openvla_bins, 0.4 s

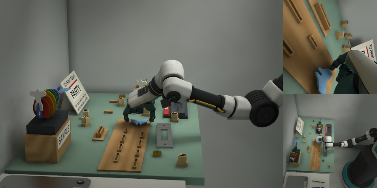R -8 85 1602, 1 70 71, -100 -1 3, 45, tips 15 6 124, 15 87 125, 7 44 74, -10 40 66, -21 39 60. Base. Camera 1326, 0 -96 -26

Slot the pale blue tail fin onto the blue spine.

128 128 128 128 128 128 96 128 133 128 128 124 128 128 128 128 128 128 128 128 128 128 128 128 128
